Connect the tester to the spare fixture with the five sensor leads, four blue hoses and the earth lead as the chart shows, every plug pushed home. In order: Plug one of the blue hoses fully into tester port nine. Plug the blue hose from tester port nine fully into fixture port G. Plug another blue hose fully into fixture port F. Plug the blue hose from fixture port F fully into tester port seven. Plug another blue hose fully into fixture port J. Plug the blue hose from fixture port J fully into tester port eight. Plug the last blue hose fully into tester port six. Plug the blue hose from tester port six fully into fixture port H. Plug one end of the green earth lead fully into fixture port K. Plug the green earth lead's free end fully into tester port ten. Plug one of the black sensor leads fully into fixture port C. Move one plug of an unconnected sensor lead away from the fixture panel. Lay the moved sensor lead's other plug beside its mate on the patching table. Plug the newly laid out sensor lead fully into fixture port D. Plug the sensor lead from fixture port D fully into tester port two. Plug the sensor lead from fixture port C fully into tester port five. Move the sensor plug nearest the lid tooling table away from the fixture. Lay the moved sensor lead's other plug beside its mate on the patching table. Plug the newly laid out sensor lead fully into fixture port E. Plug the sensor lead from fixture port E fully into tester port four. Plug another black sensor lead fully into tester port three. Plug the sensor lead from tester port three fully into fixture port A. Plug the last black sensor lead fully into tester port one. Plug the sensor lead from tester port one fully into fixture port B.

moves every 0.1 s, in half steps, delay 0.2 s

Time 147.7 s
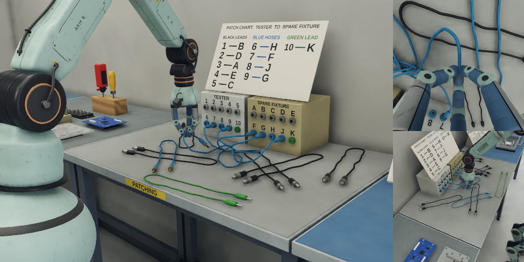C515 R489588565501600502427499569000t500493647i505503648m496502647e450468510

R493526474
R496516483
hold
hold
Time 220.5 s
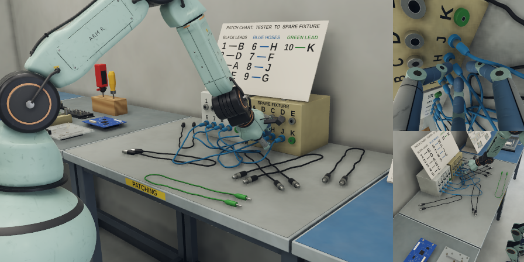C515 R548592557545559567443577472022t500482647i518511648m484509647e477481497

Ri482491487m518492486
Rt500503499i482492487m519493486
Rt500504498i482493488m519494487
Rt500506497i482494488
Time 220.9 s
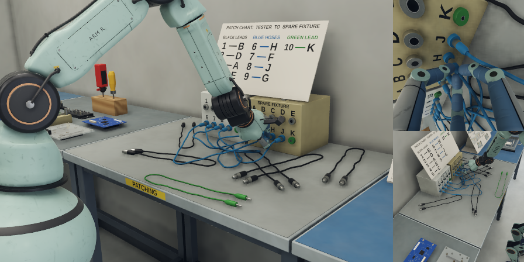C515 R547592557545559567443577471006t500485647i510503643m492502643e477481497

Rt500507497
Rt500508497
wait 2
R505500504
R510500508
R513500511
R516500515
R517500517t500497501
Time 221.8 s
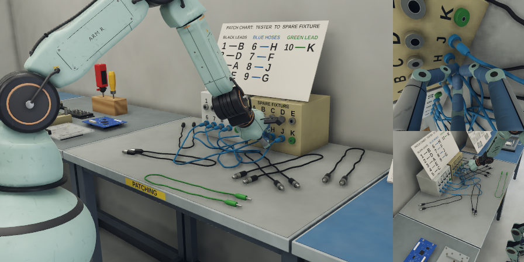C515 R548592557545559567443577472005t500487647i510505643m492503643e477481497

R519500518t500495501
Rt500493502
R514500514503500499500t500494501
Rt500501500
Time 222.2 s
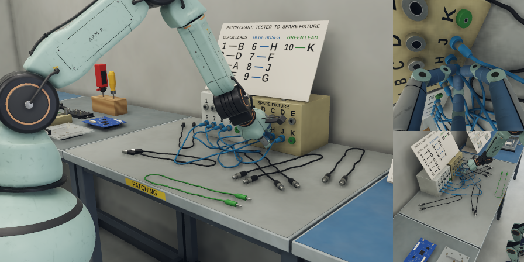C515 R549592558545559567442577471007t500486647i510506643m492504642e478482497

hold
R511500511t500497499i503502502m499502501
R507500505i511506505m486509506
R502502501i513507505m484510506
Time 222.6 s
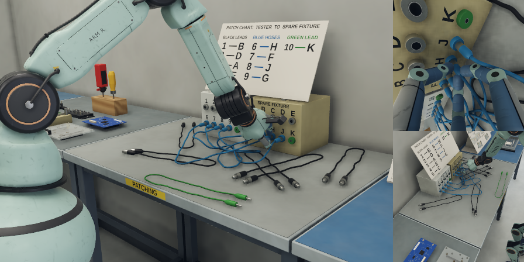C515 R549592558545559567442577472008t500484647i510506643m492504642e478482497

R497506497i511505504m484508505
R492504493i508503502m495502501
R490498487i506502501
R488490482i504501500
